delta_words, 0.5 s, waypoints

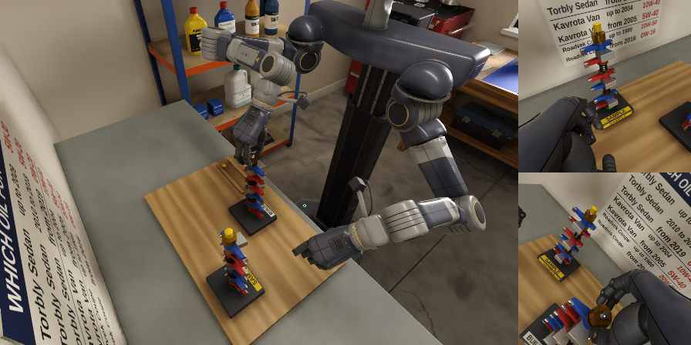R -12 519 563, 0 100 1, -64 1 -76, 28, tips 16 25 125, 24 68 125, 6 68 126, -10 42 56, -22 42 51. L 134 622 354, -22 88 42, 89 0 45, 23, tips 16 -20 106, 17 -73 107, 6 -44 74, -10 -41 66, -21 -39 60. Base. Camera 808, 1 72 70, 100 -1 0

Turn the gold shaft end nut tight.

R away 1 tipnear 1 ccw 55 tipright 1 open 10t499495500i500505500m500505500r500499506l500499504 L left 1 up 1 tipaway 0 open 1t500500501i500500500m500500500r500500500l500500500 B500500500
